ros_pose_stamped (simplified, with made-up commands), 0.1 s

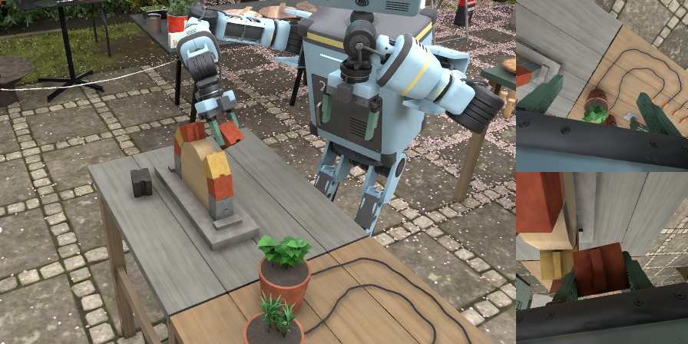R 513 -116 1074, 0 49 -87, -100 1 1, 55. L 459 224 1219, 0 0 -100, 0 100 0, 110. Base. Camera 1400 750 1771, -64 -54 -55, -66 75 3
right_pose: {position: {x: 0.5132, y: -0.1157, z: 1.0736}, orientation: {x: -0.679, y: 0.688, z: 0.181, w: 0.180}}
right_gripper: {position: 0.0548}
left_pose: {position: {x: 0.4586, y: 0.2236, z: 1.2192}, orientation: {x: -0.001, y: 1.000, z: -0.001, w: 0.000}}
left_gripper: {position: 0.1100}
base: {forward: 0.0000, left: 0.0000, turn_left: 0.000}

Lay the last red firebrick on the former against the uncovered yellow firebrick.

right_pose: {position: {x: 0.5406, y: -0.1230, z: 1.0872}, orientation: {x: -0.622, y: 0.728, z: 0.189, w: 0.219}}
right_gripper: {position: 0.0448}
left_pose: {position: {x: 0.4585, y: 0.2236, z: 1.2190}, orientation: {x: -0.001, y: 1.000, z: -0.001, w: 0.000}}
